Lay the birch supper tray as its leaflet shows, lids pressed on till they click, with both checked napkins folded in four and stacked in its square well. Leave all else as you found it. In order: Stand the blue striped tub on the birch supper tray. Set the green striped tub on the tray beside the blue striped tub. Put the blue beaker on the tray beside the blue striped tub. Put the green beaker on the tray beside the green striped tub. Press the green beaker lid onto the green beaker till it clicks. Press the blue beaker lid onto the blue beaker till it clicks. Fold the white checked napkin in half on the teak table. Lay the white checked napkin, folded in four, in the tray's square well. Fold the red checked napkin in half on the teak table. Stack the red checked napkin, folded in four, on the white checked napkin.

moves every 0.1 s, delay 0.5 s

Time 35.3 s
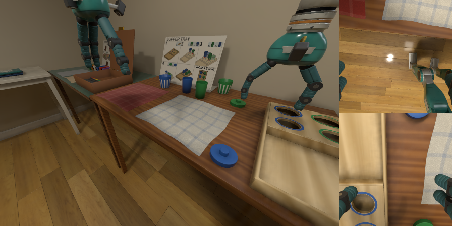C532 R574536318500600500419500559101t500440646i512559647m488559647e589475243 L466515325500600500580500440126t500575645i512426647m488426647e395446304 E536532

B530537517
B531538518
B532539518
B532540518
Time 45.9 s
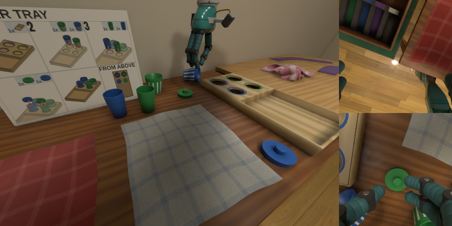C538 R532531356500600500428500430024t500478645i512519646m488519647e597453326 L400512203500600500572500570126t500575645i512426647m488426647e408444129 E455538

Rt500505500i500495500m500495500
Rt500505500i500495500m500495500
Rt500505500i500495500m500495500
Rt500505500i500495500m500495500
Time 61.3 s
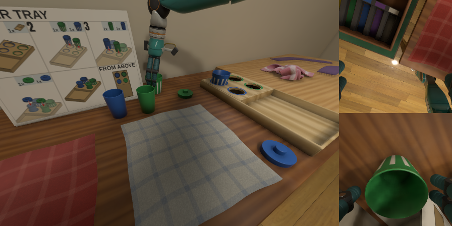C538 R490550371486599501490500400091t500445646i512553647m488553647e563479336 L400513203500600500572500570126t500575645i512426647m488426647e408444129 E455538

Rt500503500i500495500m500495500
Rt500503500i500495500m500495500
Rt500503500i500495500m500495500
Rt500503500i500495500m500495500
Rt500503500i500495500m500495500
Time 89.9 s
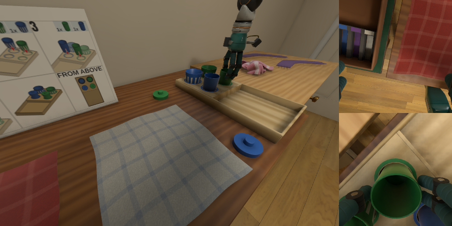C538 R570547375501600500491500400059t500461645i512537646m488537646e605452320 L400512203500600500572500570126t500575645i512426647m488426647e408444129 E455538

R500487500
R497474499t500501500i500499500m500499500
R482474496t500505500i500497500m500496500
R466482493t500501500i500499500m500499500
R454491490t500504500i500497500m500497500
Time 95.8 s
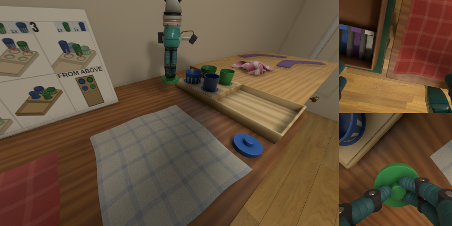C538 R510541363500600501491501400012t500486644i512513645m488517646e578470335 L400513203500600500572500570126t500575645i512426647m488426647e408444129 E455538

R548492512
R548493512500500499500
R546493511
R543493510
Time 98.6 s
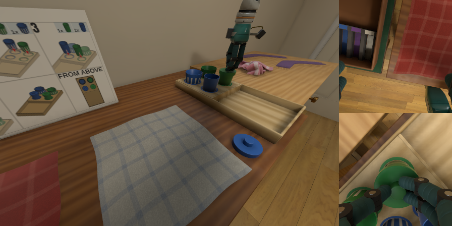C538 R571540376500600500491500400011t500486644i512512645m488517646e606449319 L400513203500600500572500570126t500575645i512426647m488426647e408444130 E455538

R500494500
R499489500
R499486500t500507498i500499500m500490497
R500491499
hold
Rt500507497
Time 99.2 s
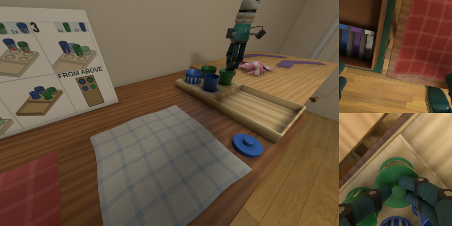C538 R571540376500600500491500400011t500486644i512512646m488517646e606448319 L400513203500600500572500570126t500575645i512426647m488426647e408444130 E455538

hold
hold
R500507500
R500514500t500505498m500492497
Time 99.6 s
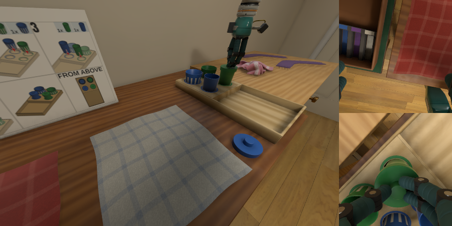C538 R571536376500600500491500400012t500486645i512513646m488517646e606446318 L400513203500600500572500570126t500575645i512426647m488426647e408444130 E455538

R500511500t500502499i500499500m500497499
Rt500499500i500501500m500501500
Rt500498500i500502500m500502500
Rt500497500i500504500m500503500
Rt500496500i500505500m500504500
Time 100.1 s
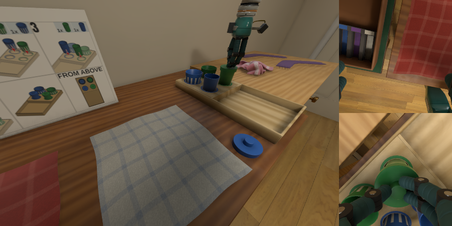C538 R571537376500600500491500400012t500486645i512513646m488518646e606447318 L400513203500600500572500570126t500575645i512426647m488426647e408444130 E455538

Rt500487500i500514500m500512500
Rt500482501i500519501m500516500
Rm500511500
Rt500491500i500509500
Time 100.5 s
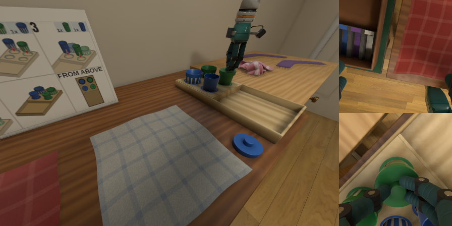C538 R571539376500600500491500400015t500485645i512513646m488519647e606448319 L400513203500600500572500570126t500575645i512426647m488426647e408444130 E455538

hold
hold
Ri500501500
hold
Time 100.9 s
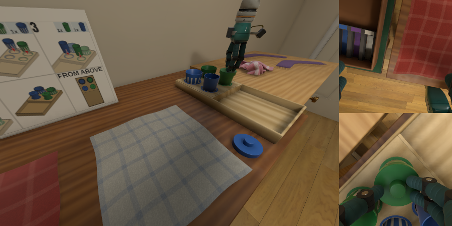C538 R571539376500600500491500400037t500473645i512526647m488529647e606448319 L400513203500600500572500570126t500575645i512426647m488426647e408444129 E455538

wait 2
R500488500
R497476498t500496500i500504500m500505500
R486477487t500492500i500508500m500509500
R474487476m500508500
R466497469
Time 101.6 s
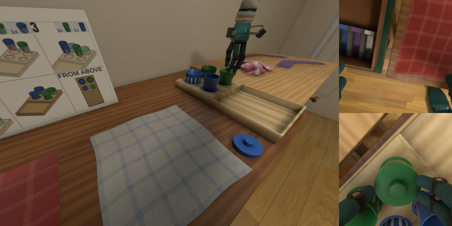C538 R571539376500600500491500400053t500464645i512535647m488534647e606448319 L400513203500600500572500570126t500575645i512426647m488426647e408444130 E455538

R462503466
R461506465
R461506465
R461507464
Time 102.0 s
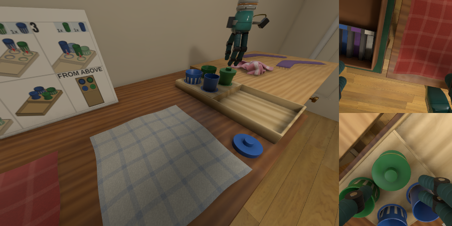C538 R567531372500600500491500400063t500459645i512539647m488540647e607444317 L400513203500600500572500570126t500575645i512426647m488426647e408444130 E455538

R462506465499500501500
R462506465e486518514
R461506465e482519517
R461506465
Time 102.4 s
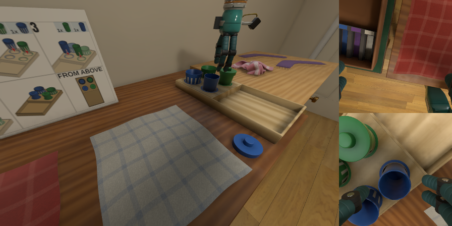C538 R550533357501600501491501400069t500456645i512542647m488543647e606444317 L400513203500600500572500570126t500575645i512426647m488426647e408444130 E455538

R462507465
R462507465
R461506464
R462506464
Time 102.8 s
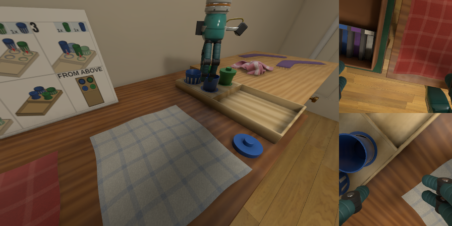C538 R533535342500600500491500400069t500456645i512542647m488543647e602451322 L400513203500600500572500570126t500575645i512426647m488426647e408444130 E455538

R462507465
R463506466
R465505468
R472505474
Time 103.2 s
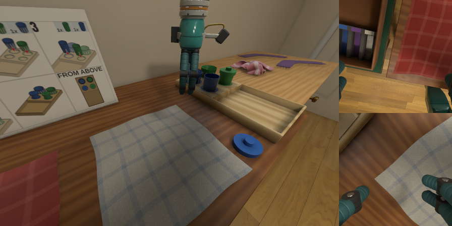C538 R516538327500600500491500400069t500456645i512542647m488543647e591462330 L400512203500600500572500570126t500575645i512426647m488426647e408444130 E455538

R480504481
R489502490
hold
hold
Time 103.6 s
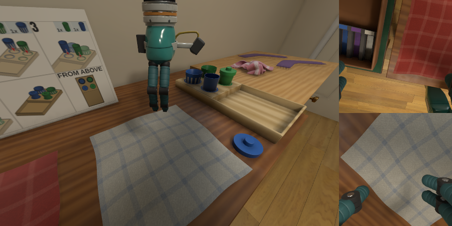C538 R499541312500600501491501400069t500456645i512542647m488543647e572475336 L400513203500600500572500570126t500575645i512426647m488426647e408444130 E455538

hold
B499500499
B493496491
B481489476
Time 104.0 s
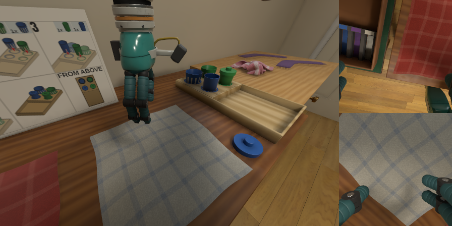C538 R492542305500600501491501400069t500456645i512542647m488543647e559481336 L400513203500600500572500570126t500575645i512426647m488426647e408444130 E455538

B467483460
B456478447
B450476441
B450476440
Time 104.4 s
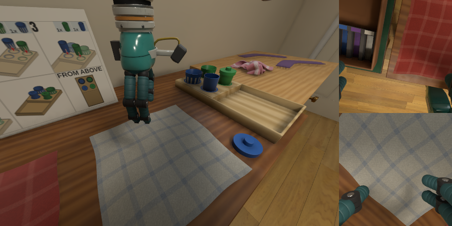C538 R492542305500600500491500400069t500456645i512542647m488543647e559481336 L400513203500600500572500570126t500575645i512426647m488426647e408444129 E455538

B455478445
B464482455
B476488470
B489495487
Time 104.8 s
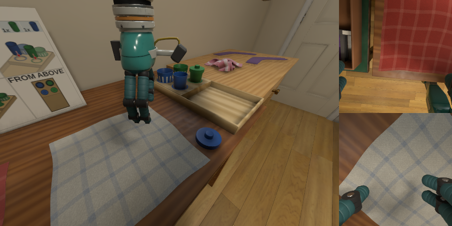C538 R492542305500600500491500400069t500456645i512542647m488543647e553481337 L400512203500600500572500570126t500575645i512426647m488426647e406444127 E455538

hold
hold
hold
hold
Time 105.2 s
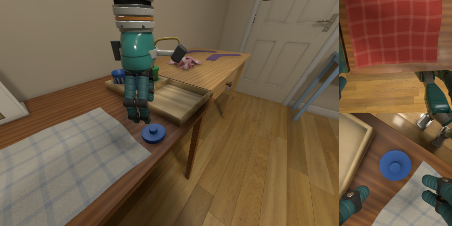C538 R492542305499600500491500400069t500456645i512542647m488543647e556481337 L400512203500600500572500570126t500575645i512426647m488426647e406444129 E455538

hold
hold
hold
hold
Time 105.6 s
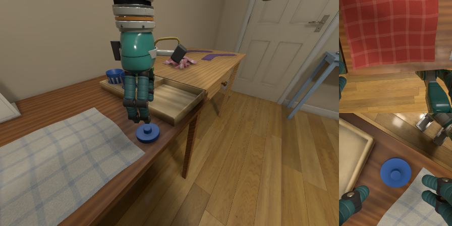C538 R492542305500600500491500400069t500456645i512542647m488543647e560481336 L400513203500600500572500570126t500575645i512426647m488426647e408444130 E455538

hold
R498512500t500508500i500493500m500493500
R496525500t500512500i500488500m500488500
R496530500t500512500i500488500m500488500
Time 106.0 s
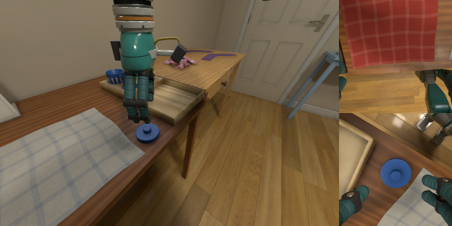C538 R492542305500600500491500400069t500456645i512542647m488543647e560481336 L400513203500600500572500570126t500575645i512426647m488426647e408444130 E455538

R498529501t500510500i500489500m500488500
R499527500t500504499i500497499m500497499
R500523500t500502500i500497500m500497500
R500513500t500503500i500497500m500497500
Rt500508499i500493499m500493499
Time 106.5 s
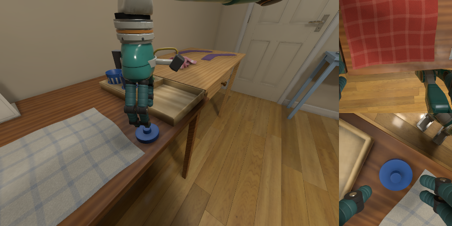C538 R491548305500600500491500400058t500462645i512537647m488538647e559484335 L400513203500600500572500570126t500575645i512426647m488426647e408444130 E455538

Rt500501500i500499500m500498500
Rt500505499i500495499m500495499
Rt500508498i500493499m500493499
Rt500512497i500491498m500491498
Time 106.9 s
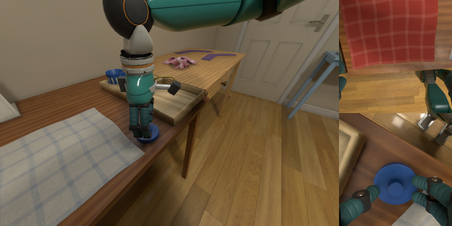C538 R491559305500600500491500400041t500471645i512529646m488529646e558491334 L400513203500600500572500570126t500575645i512426647m488426647e408444130 E455538

Rt500510497i500491498m500491498
Rt500508498i500492498m500493498
Ri500494499m500493499
Rt500506499m500492499
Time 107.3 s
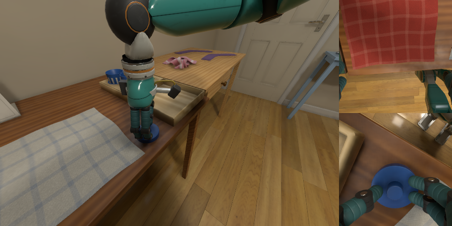C538 R491560305500600500491500400032t500475645i512525646m488524646e559491334 L400513203500600500572500570126t500575645i512426647m488426647e408444130 E455538

Ri500497500m500492498
Ri500498500
Rt500504499i500499500m500494498
Ri500499500
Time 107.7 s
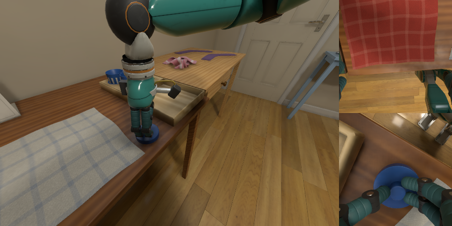C538 R491560305500600500491500400014t500485642i512514644m488517645e559491334 L400513203500600500572500570126t500575645i512426647m488426647e408444130 E455538

Rt500505499
hold
R499498500
R499488500
R499476502i500498500m500493498
R494469513
R488468525
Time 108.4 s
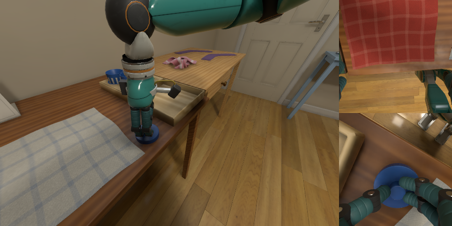C538 R491560305500600500491500400012t500485644i512513645m488517646e559491334 L400513203500600500572500570126t500575645i512426647m488426647e408444130 E455538

R483474536
R479480543
R477482546t500506498i500498499m500492498
R477483546
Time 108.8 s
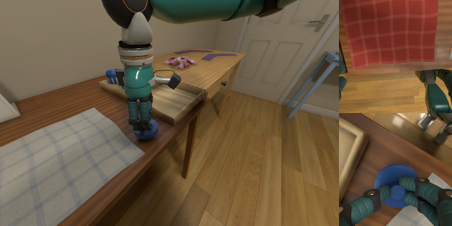C538 R490553306500600500491500400012t500485644i512513645m488517646e558488334 L400513203500600500572500570126t500575645i512426647m488426647e408444130 E455538

R477483545
R478484545t500507497i500497499
R478484546
R477485546
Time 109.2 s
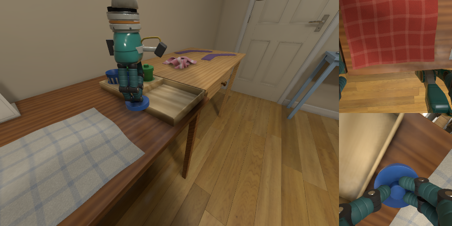C538 R482542323500600500491500400012t500485644i512512645m488517646e556481336 L400513203500600500572500570126t500575645i512426647m488426647e408444130 E455538

R477487545t500508497i500496499m500490497
R479488543t500509497m500489497
R483490535t500510496i500495498m500489496
R488493525m500488496
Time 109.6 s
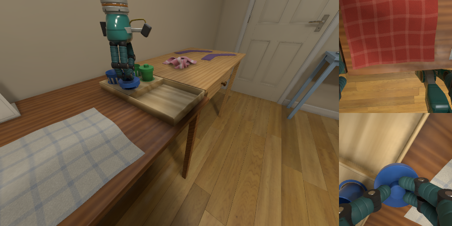C538 R473535343500600499491499400012t500485644i512512645m488517646e548477336 L400513203500600500572500570126t500575645i512426647m488426647e408444130 E455538

R494497513t500510496
Rt500508497i500497499m500490496
R500500501t500507498i500498500m500491497
R500501501501500500500
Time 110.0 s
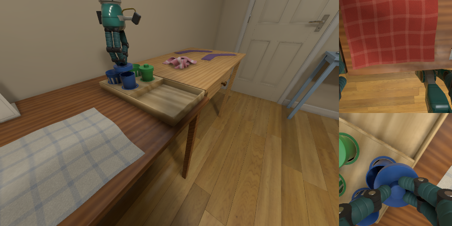C538 R463529362500600499491499400011t500486644i512512645m488517647e533474334 L400513203500600500572500570126t500575645i512426647m488426647e408444130 E455538

R501502500
R504510500
R507517502
R507518502
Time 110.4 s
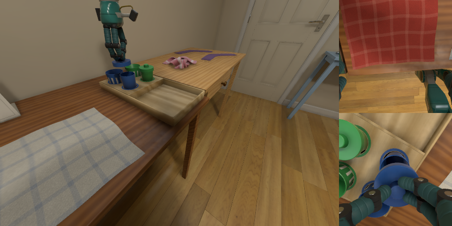C538 R461528367500600499491499400011t500486644i512511645m488517647e526472331 L400513203500600500572500570126t500575645i512426647m488426647e408444130 E455538

R504514501
R501508500
hold
R500503500
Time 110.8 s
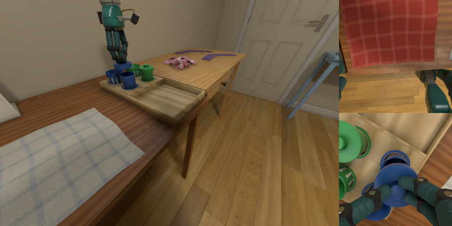C538 R462531367500600500491500400011t500486645i512512645m488517647e527473332 L400513203500600500572500570126t500575645i512426647m488426647e408444130 E455538

R500506500
R500508500e500500500
R500508500
R500509500
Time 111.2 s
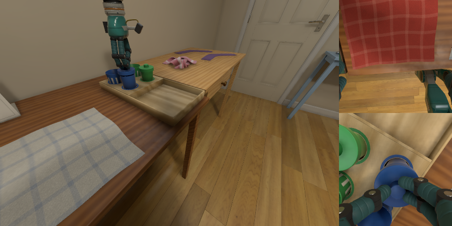C538 R464536367500600500491500400011t500486645i512512645m488517647e529476332 L400513203500600500572500570126t500575645i512426647m488426647e408444130 E455538

R500511500
R501508500t500508497
Rt500509496i500497499m500490497
Rt500510495i500496498m500489496
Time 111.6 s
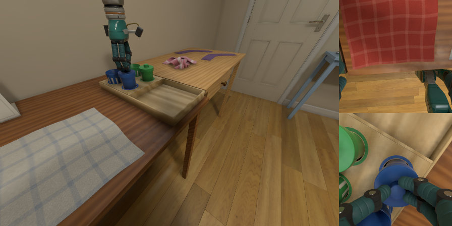C538 R464538367500600500491500400011t500486645i512512645m488517647e529476332 L400513203500600500572500570126t500575645i512426647m488426647e408444130 E455538

Rt500511495i500495498m500488496
hold
R500500500t500510496i500496499
R500494500
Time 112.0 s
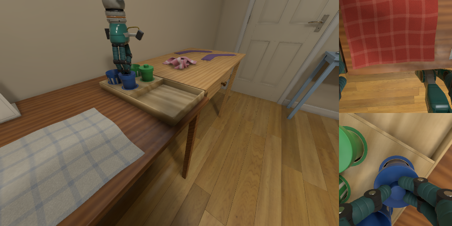C538 R463540368499600500491500400011t500486644i512512645m488517646e529477332 L400513203500600500572500570126t500575645i512426647m488426647e408444130 E455538

R500489500
R500486500t500509497i500497499m500489497
R500491500t500507498i500499500m500491498
Rm500491497
Ri500498499
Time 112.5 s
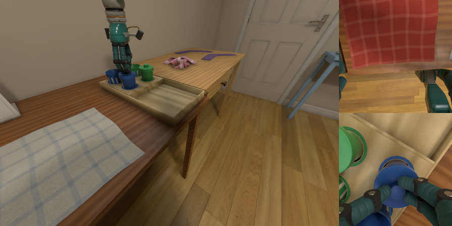C538 R464540367500600500491500400011t500486644i512511645m488517646e529477332 L400513203500600500572500570126t500575645i512426647m488426647e408444130 E455538

hold
hold
R500507500
R500514500t500505498m500493498
